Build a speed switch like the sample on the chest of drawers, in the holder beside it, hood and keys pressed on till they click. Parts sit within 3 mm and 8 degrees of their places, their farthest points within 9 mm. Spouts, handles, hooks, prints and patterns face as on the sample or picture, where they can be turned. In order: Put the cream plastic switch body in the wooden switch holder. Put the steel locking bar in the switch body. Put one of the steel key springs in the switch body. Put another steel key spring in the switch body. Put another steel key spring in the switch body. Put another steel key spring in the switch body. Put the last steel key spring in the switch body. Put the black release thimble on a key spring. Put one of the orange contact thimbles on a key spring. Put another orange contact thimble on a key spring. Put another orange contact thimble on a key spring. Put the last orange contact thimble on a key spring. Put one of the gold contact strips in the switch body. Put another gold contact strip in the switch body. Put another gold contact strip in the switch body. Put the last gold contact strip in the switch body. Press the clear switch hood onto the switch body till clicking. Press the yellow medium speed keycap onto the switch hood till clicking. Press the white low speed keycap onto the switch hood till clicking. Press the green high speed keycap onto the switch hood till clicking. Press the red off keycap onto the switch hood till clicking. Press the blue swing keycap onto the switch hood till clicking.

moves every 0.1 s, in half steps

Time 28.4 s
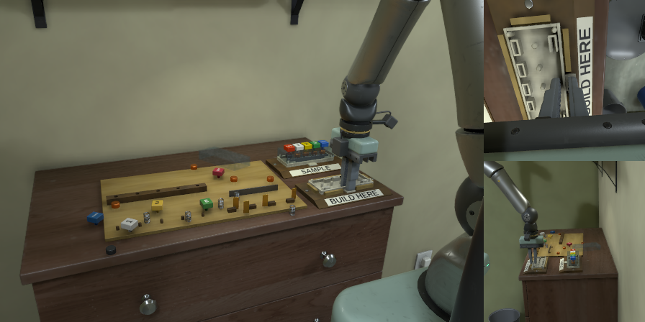C523 R561605463500600500537500407010e570479403

hold
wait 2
R500490500
R498480500
R488468499
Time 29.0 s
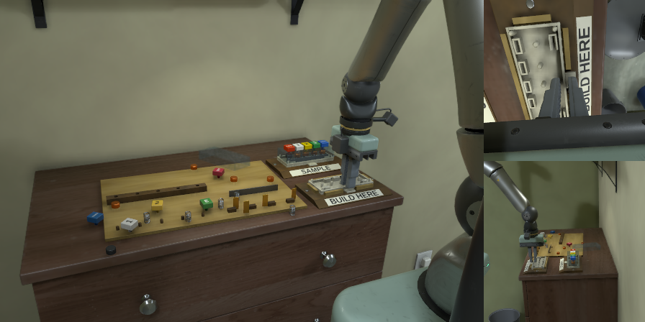C523 R561603463500600500537500407010e571478402

R472460498
R440472495500502498500
R408490494500504498505
R386498492500504500500
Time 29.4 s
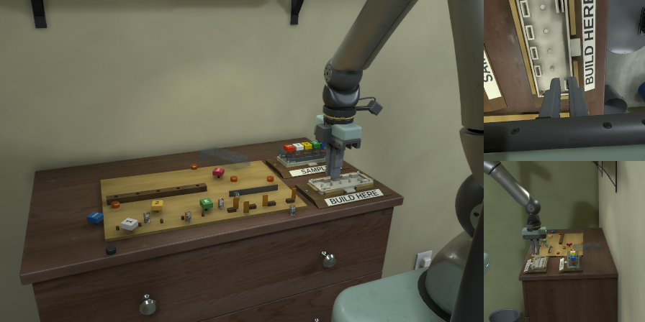C523 R548597462501600500535500406012e569477398

R378500490500504502500
R374500489500506500500
R374500489
R384502490500504502500
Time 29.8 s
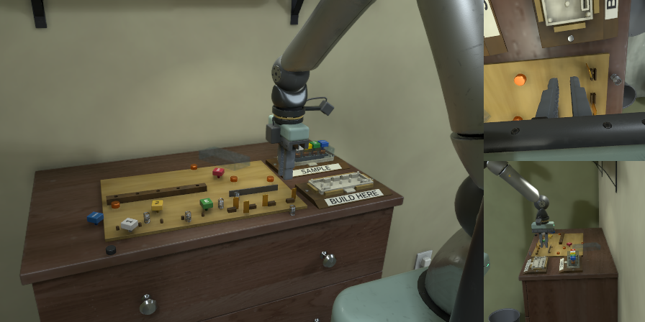C523 R521597460501600500532500405015e558481400

R400502492500504502500
R434502496
R466502497
R488502499
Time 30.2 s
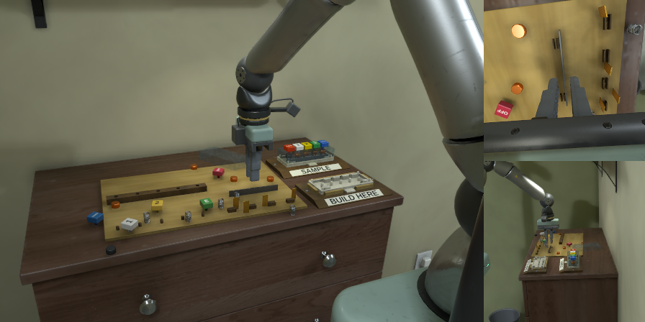C523 R505597458501600500530500405015e550485401

hold
hold
hold
hold
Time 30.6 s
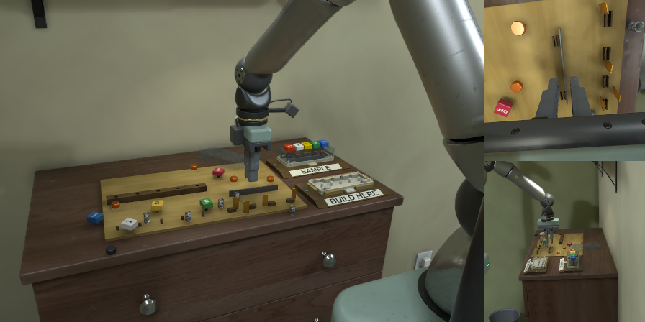C523 R505597458500600500531500405015e550485401

hold
R500508500
R500520500
R500528500
R500530500
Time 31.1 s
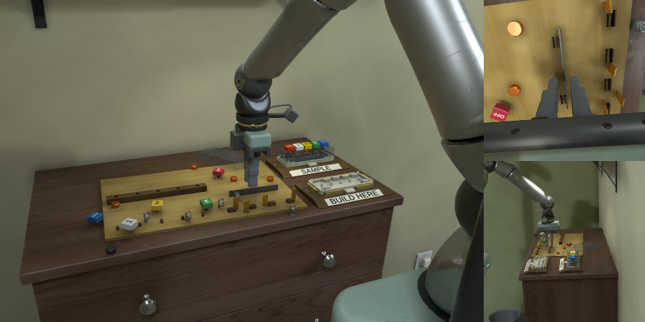C523 R505601458500600500530500405015e548486402

R500524500500498500500
R500516500
hold
hold
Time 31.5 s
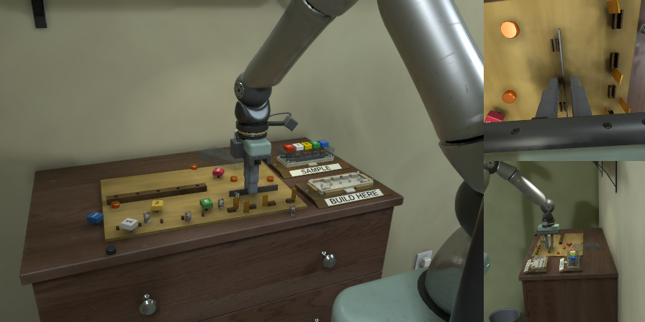C523 R505605458500600500531500405015e546487404

R500500500500500500486
hold
hold
hold
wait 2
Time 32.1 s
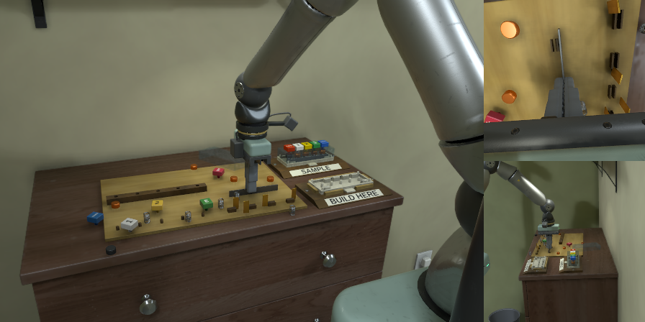C523 R505605458500600500531500405001e546487404

R500490500
R500478500
R500462500
R506456501
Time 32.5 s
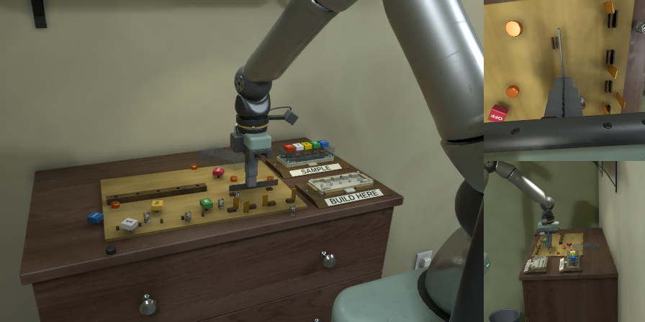C523 R505600458500600500531500405001e548486402

R524468502
R548484504
R582496509500498500500
R609498511500496500500
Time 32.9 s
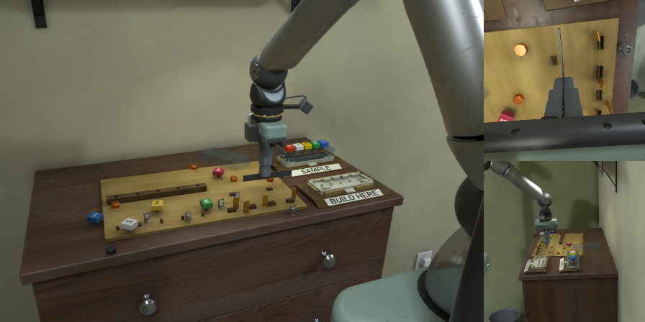C523 R515596459500600500532500405001e556482400

R623500512500496500500
R627500513500496500500
R625500513500496498500
R619500514500496498500
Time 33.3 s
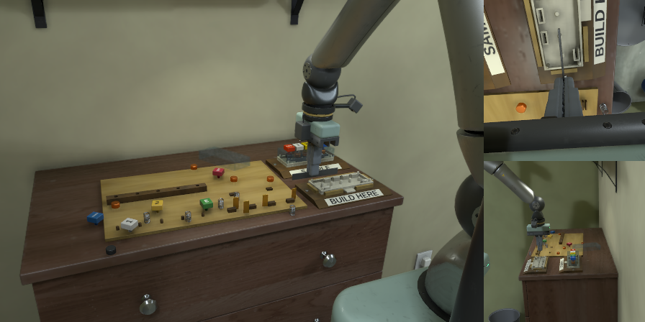C523 R543596462500600500535500406001e568478398

R594506510
R566512506500498500500
R534514503
R512512503
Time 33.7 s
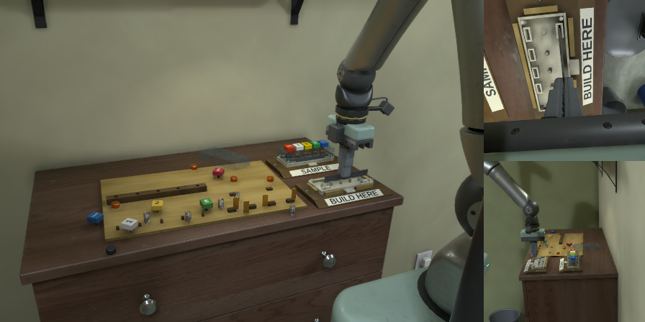C523 R559598464500600500537500407001e573477399

R500506502500500498500
R498502500
hold
hold
hold
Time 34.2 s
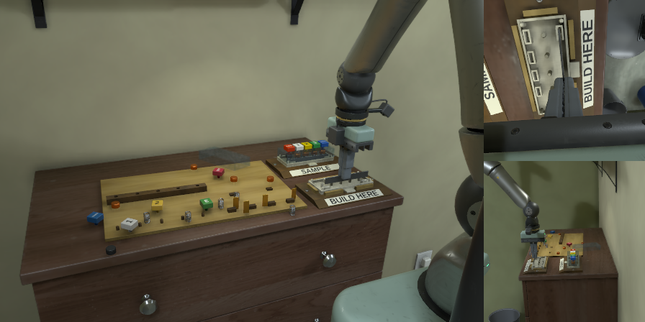C523 R559599464501600500537500407001e572477400

R502504500502500494500
R502508500503500490500
R500510500503500492500
R500510500
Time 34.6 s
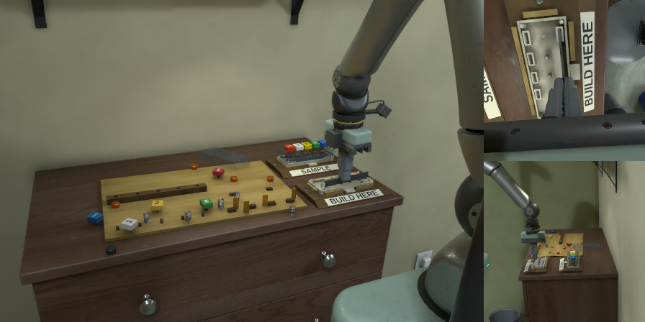C523 R559600464506600502537500407001e570478400

R498506500
R496502500
R498504500500500502500
R500508498500500504500
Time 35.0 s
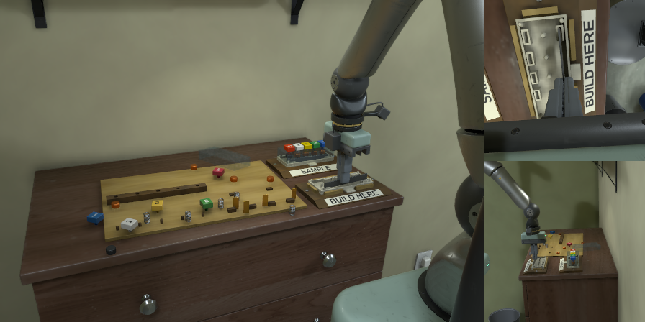C523 R558601464505600502537500407001e570478401

R500510500498500506500
R500510500497500508500
R502506502498500506500
R502502500
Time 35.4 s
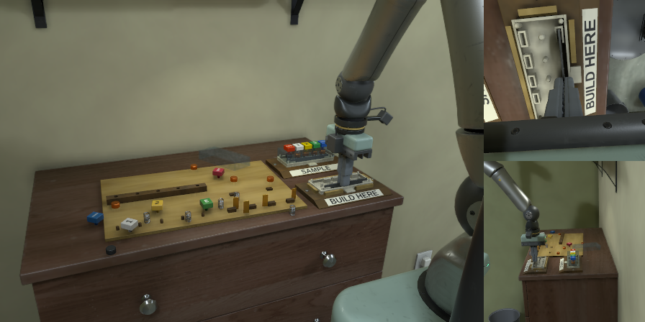C523 R559603464501600501537500407001e570479403

R498498500500500498500
hold
R500500500
hold
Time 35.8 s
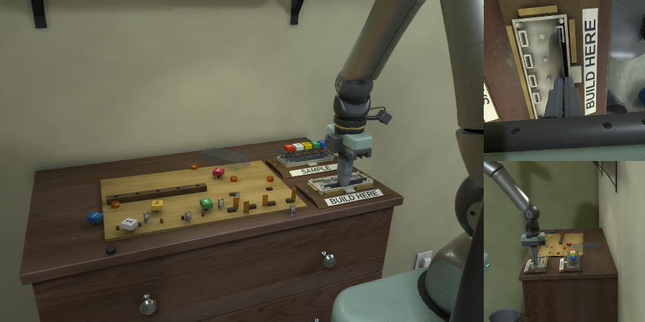C523 R559603464501600501537500407001e570479402

hold
hold
R500500500500500500510
R500500500500500500508
hold
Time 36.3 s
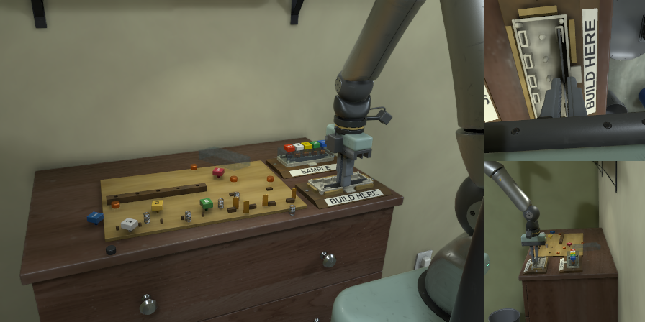C523 R559603464501600501537500407007e570479402

hold
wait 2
R500492500
R498482498500498500500
R490474497500492500500
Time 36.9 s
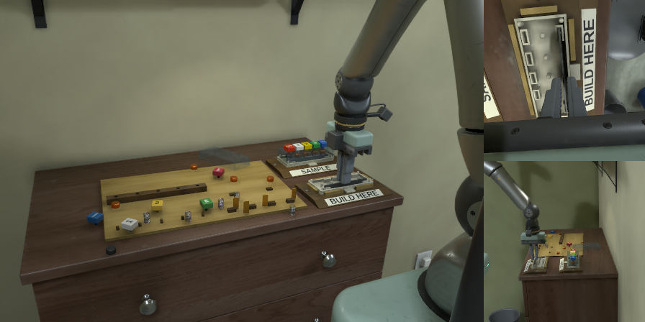C523 R558600464501600501538500407007e571478401

R476470496500482500500
R447478488500462500500
R419492483500442500516
R399498480498428500500
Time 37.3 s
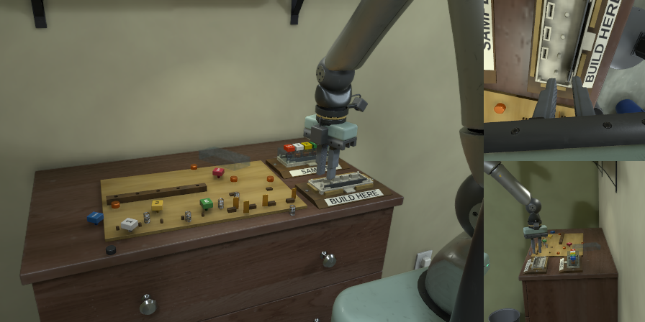C523 R545597461501600501567500426023e571477398

R392500477498420500500
R388500475500418500500
R386500474500418502500
R388500475498418502500
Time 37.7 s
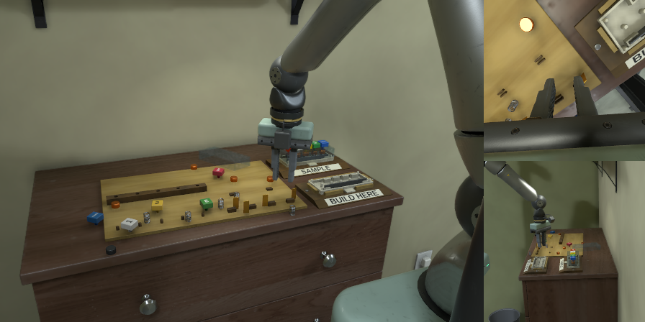C523 R520596455501600501598500480023e563479400

R392500477498420500500
R400502478500426500500
R413502481500438502500
R445500487500460502500
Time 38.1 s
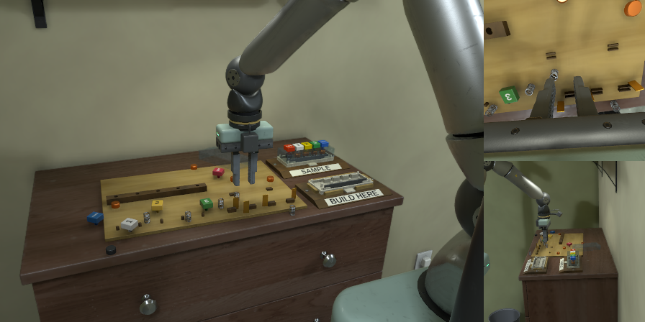C523 R499597450500600500595500531023e555483403

R472500494500480502500
R490500497500492502500
hold
hold
hold
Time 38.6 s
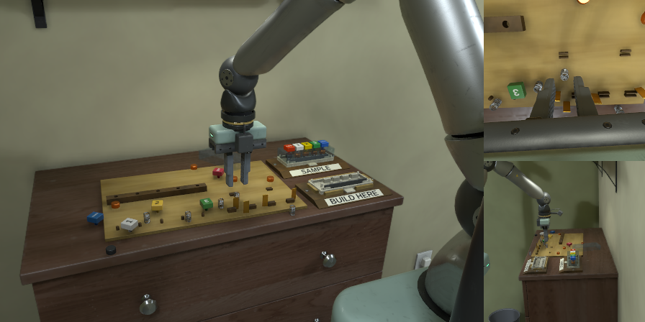C523 R497597450500600500593500537023e554484404

R500510500
R500520500
R500526502
R500530502
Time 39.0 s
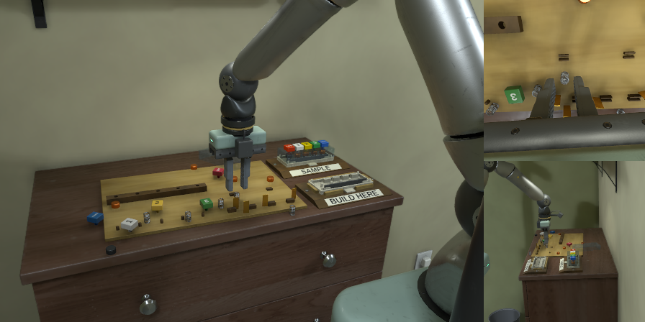C523 R497600450499600500593500537023e552485405

R500526500
R500514498
R500506500
hold
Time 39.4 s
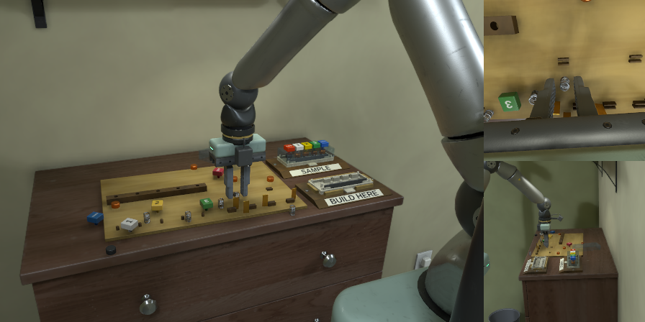C523 R497604450499600500593500537023e551487407

hold
R502500500500500500486
hold
R500500500
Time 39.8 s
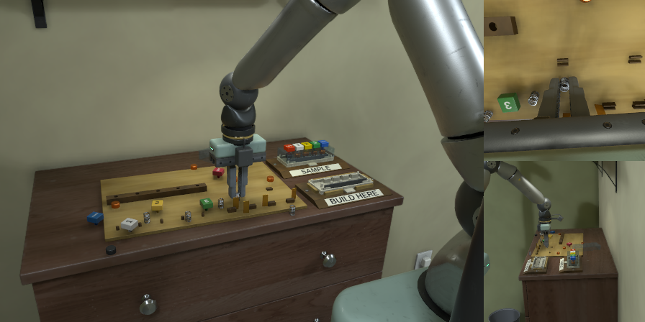C523 R497604450499600500593500537011e551487407

hold
hold
R500500500500500500497
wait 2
R500490500
R502478500
